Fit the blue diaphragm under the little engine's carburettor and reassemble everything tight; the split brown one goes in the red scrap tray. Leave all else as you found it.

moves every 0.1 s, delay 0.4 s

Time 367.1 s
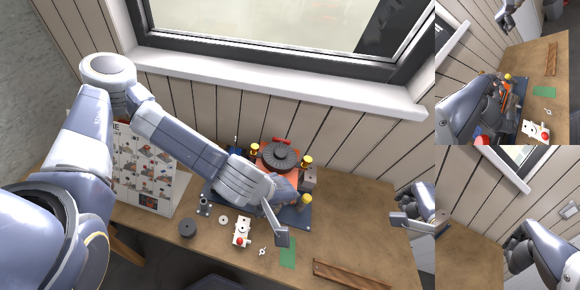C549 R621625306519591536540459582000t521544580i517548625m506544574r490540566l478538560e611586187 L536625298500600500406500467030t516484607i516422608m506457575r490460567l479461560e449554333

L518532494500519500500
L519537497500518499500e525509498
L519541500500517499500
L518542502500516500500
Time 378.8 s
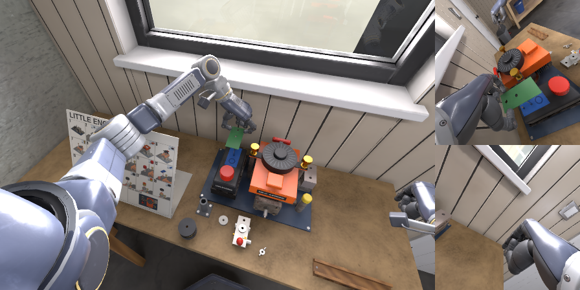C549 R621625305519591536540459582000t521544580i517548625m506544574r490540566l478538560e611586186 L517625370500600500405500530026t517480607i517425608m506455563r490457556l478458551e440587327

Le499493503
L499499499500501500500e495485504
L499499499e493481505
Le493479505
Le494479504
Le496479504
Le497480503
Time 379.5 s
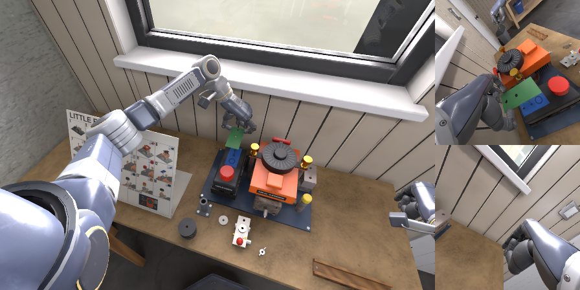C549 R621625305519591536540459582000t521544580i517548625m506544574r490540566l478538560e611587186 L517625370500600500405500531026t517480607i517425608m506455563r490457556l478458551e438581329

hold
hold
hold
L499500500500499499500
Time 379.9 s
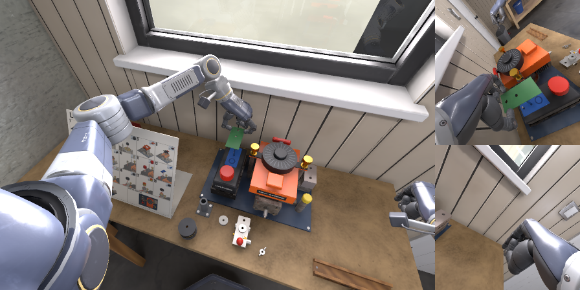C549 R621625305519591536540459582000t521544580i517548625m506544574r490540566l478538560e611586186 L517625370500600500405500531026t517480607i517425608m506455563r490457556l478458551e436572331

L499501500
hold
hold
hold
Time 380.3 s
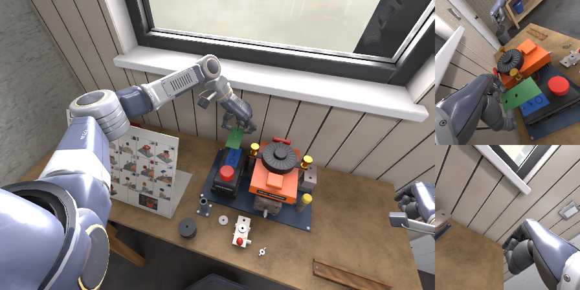C549 R621625305519591536540459582000t521544580i517548625m506544574r490540566l478538560e610587186 L517625370500600500405500531026t517480607i517425608m506455563r490457556l478458551e435572331

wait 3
L499500499
L499502499
L499504499
L499504499e502499501
L499504499
L499504499500500500500
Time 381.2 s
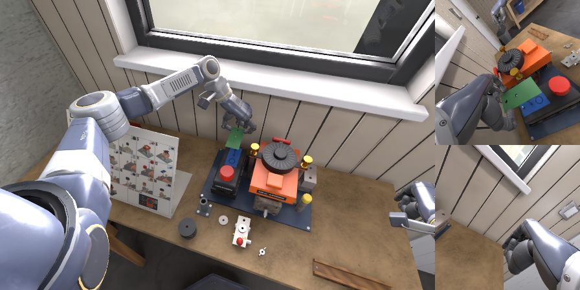C549 R621625305519591536540459582000t521544580i517548625m506544574r490540566l478538560e611587186 L517625370501600500405500531026t517480607i517425608m506455563r490457556l478458551e435572330

L499504499
hold
L499501499
hold
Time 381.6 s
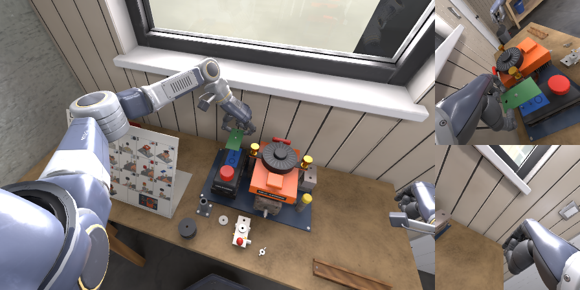C549 R621625305519591536540459582000t521544580i517548625m506544574r490540566l478538560e611586186 L517627370500600500405500531026t517480607i517425608m506455563r490457556l478458551e435573330

hold
hold
L500500500
L500502500
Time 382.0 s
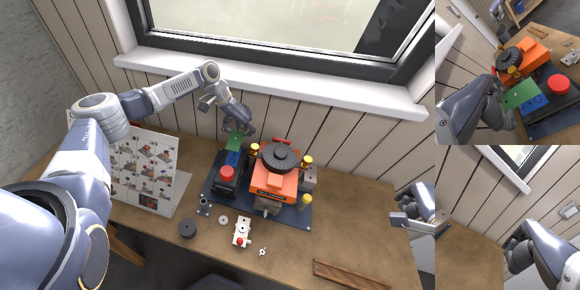C549 R621625305519591536540459582000t521544580i517548625m506544574r490540566l478538560e611586186 L517628370500600500405500531026t517480607i517425608m506455563r490457556l478458551e435573330

L499504499
L499504499
L499504499
L499505499
L499505499
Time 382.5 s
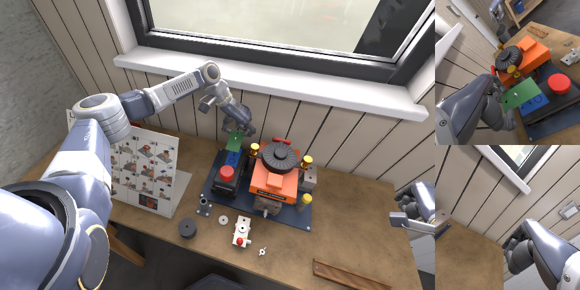C549 R621625305519591536540459582000t521544580i517548625m506544574r490540566l478538560e611586186 L517630370500600500405500531026t517480607i517425608m506455563r490457556l478458551e436574330

L499504499
L499502499
hold
hold
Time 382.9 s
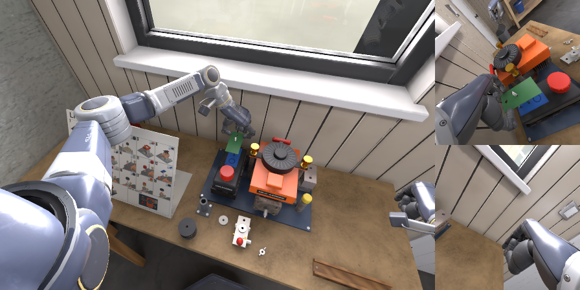C549 R621625305519591536540459582000t521544580i517548625m506544574r490540566l478538560e611587186 L517632370500600500405500531026t517480607i517425608m506455563r490457556l478458551e436575330

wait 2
L499502499
L499504498
L499508498
L499511499
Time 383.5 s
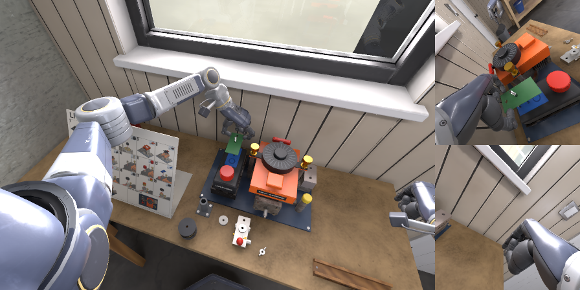C549 R621625305519591536540459582000t521544580i517548625m506544574r490540566l478538560e611586186 L517633370500600500405500531026t517480607i517425608m506455563r490457556l478458551e436576330

L500513499
L500514499
L499515499e504504500
L499514499
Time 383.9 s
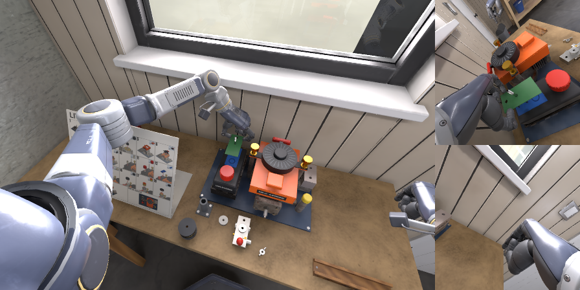C549 R621625305519591536540459582000t521544580i517548625m506544574r490540566l478538560e611587186 L517636370500600500405500531026t517480607i517425608m506455563r490457556l478458551e436578330

L499512500
L499512499
L499509499
L499506499
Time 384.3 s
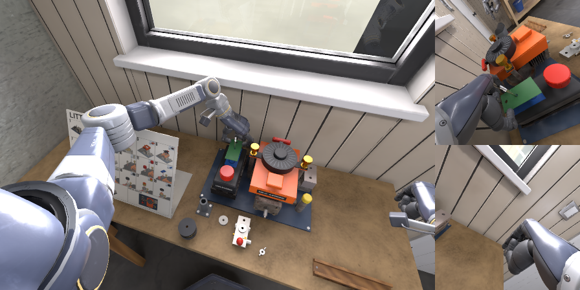C549 R621625305519591536540459582000t521544580i517548625m506544574r490540566l478538560e611586186 L517643370500600500405500531026t517480607i517425608m506455563r490457556l478458551e438580329

L499503499
hold
hold
hold
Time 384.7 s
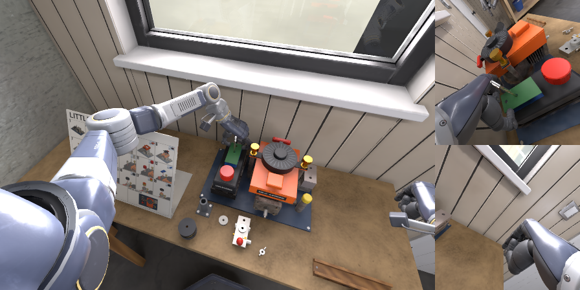C549 R621625305519591536540459582000t521544580i517548625m506544574r490540566l478538560e611586186 L517647370500600500405500531026t517480607i517425608m506455563r490457556l478458551e439582329

hold
L499500499
L499501500
L499502500
L499503499
L499504498
L499505499
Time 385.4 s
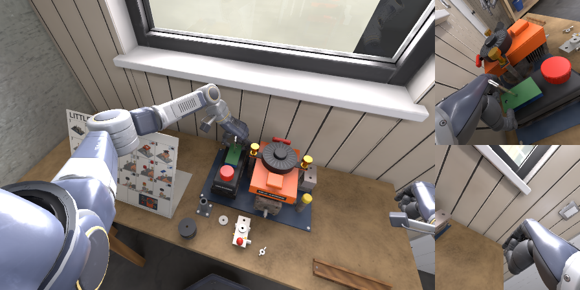C549 R621625305519591536540459582000t521544580i517548625m506544574r490540566l478538560e611586186 L517648370500600500405500531026t517480607i517425608m506455563r490457556l478458551e439583329

L499506499
L499506499
L499504500
hold
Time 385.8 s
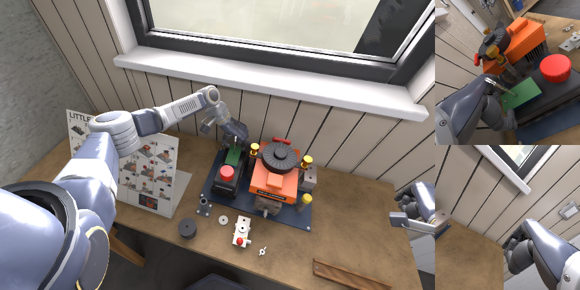C549 R621625305519591536540459582000t521544580i517548625m506544574r490540566l478538560e611586186 L517650370500600500405500531026t517480607i517425608m506455563r490457556l478458551e439584328

hold
hold
Lt500495499i501506498
Lt499500500i500501500
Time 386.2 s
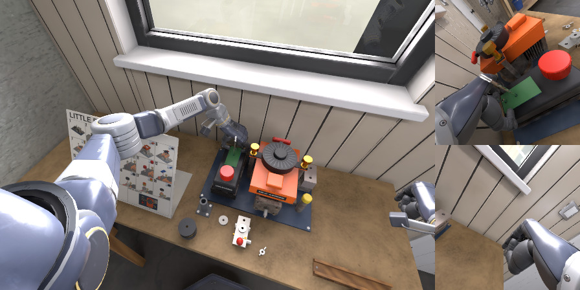C549 R621625305519591536540459582000t521544580i517548625m506544574r490540566l478538560e611586186 L517652370500600500405500531026t517480607i517425608m506455563r490457556l478458551e440585328

Lt499502500i500498500
Lt499503501i500497500
Lt500505503i499495502m500500501
Lt500504502m500501505r500502503l500501501
Lm500501506r500502506l501502505
Lm500500506l500502504
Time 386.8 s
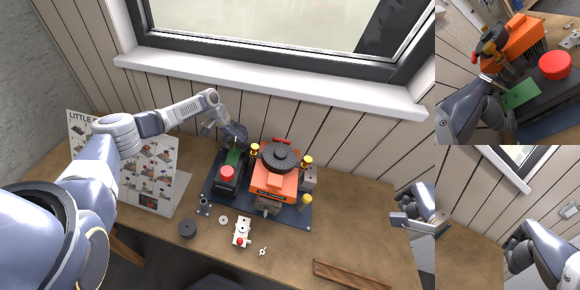C549 R621625305519591536540459582000t521544580i517548625m506544574r490540566l478538560e611586186 L517652370500600500405500531027t516482607i517425608m506455563r490457556l478458551e440585328

L499495499m500501505
L499486499r500500502l500500502
L499475499i499500500m500501503r500500502e496486504
L499465499m500500502r500500502e494480505
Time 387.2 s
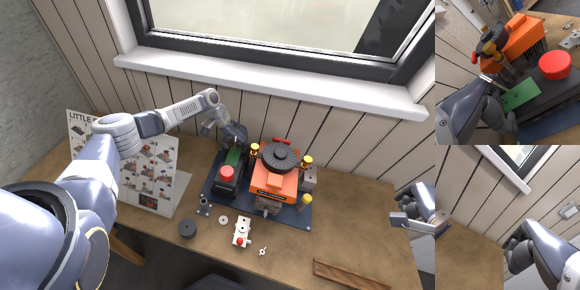C549 R621625305519591536540459582000t521544580i517548625m506544574r490540566l478538560e611586187 L517652370500600500405500531033t516486609i516420610m506456568r490459560l478460554e440585328

L499459499m500500502r500500502l500500502
L499457499r500500502
L500458499r500500502
L499459499l501500501e499479504
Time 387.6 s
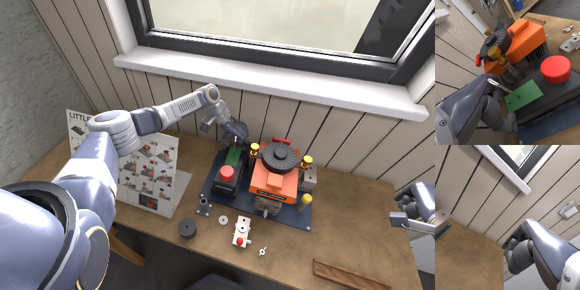C549 R621625305519591536540459582000t521544580i517548625m506544574r490540566l478538560e610587186 L517644370500600500405500531033t516486609i516420610m506457572r490460563l478460556e437580329

L499465499e499480503
L499475499
L499485499l500501501
hold
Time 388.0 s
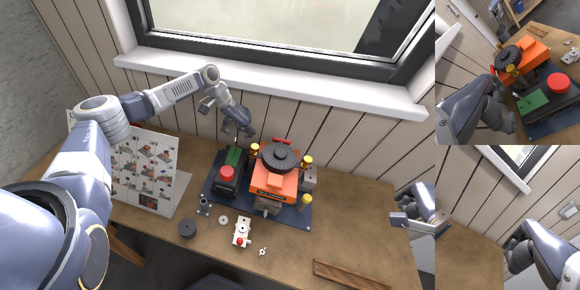C549 R621625305519591536540459582000t521544580i517548625m506544574r490540566l478538560e611586186 L517626370500600500405500531033t516486609i515420610m506457574r490460565l478460558e435571331

hold
hold
hold
L499497489500497500500t500496498i501504498
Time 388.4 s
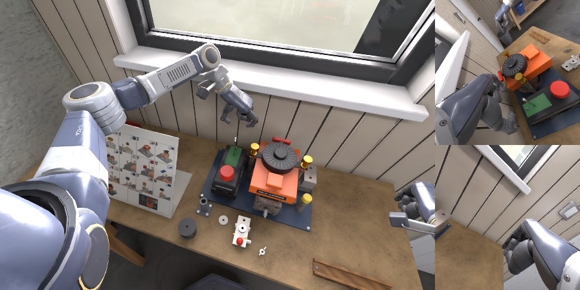C549 R621625305519591536540459582000t521544580i517548625m506544574r490540566l478538560e611586187 L517616370500600500405500531033t516486609i515420610m506457574r490460566l479461559e435567331

L498493477499493500500t500495498i501505498
L495490464498490500500e469494490
L494488455498487499500t500497499i500503499e466490488
L494488450498485499500t501496499i501504499e465489485
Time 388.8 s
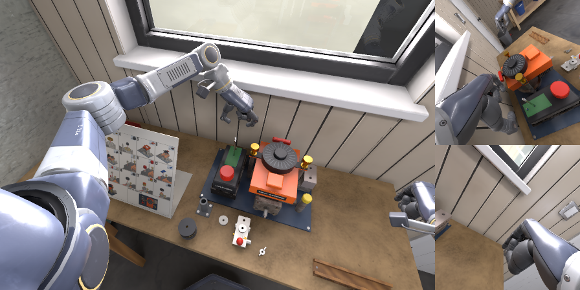C549 R621625305519591536540459582000t521544580i517548625m506544574r490540566l478538560e610586186 L517616368500600500404500529032t516486609i515421610m506457574r490460566l478461559e433567330

L495489448497484499500i500501500e469484485
L496492448497484499500t501495498i501506498m500500499r500500499l501500499
L497498449497483499500t500499500i500502500m500500501r500500501l501500500
L498506452496483499500t500498500i501505499m500500499r500500499e485479489
